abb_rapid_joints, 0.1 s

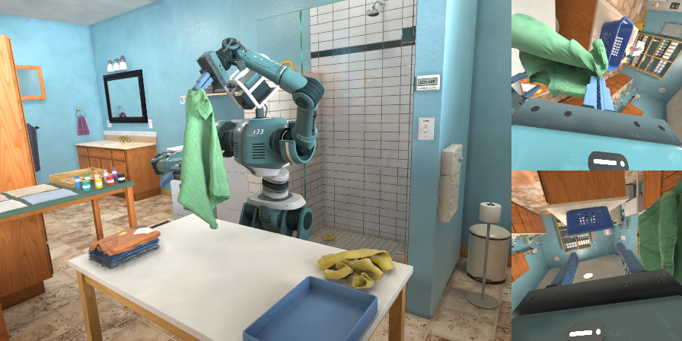R joints 70 30 -79 122 2 -76 73, 528 -13 1103, 93 28 -24, -30 95 -6, 70. L joints 134 32 -82 87 82 -94 -35, 516 148 1423, 79 1 -61, 61 1 79, 3. Torso joints 426. Base. Camera 1258 973 1382, -76 -62 -20, -63 78 -5
T_ROB_R: MoveAbsJ [70.2,30.2,-79.5,122.4,2.5,-75.7,73.2], vmax, fine, tool0;
T_ROB_R: g_MoveTo 70.2;
T_ROB_L: MoveAbsJ [133.6,32.3,-81.8,87.3,82.3,-93.5,-35.4], vmax, fine, tool0;
T_ROB_L: g_MoveTo 3.1;
Set_torso [425.7];
Set_base [0.0,0.0,0.0];

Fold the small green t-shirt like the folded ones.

T_ROB_R: MoveAbsJ [72.1,26.0,-87.0,125.3,-6.8,-79.6,81.3], vmax, fine, tool0;
T_ROB_L: MoveAbsJ [133.6,32.3,-81.8,87.3,82.2,-93.5,-35.3], vmax, fine, tool0;
T_ROB_L: g_MoveTo 0.0;
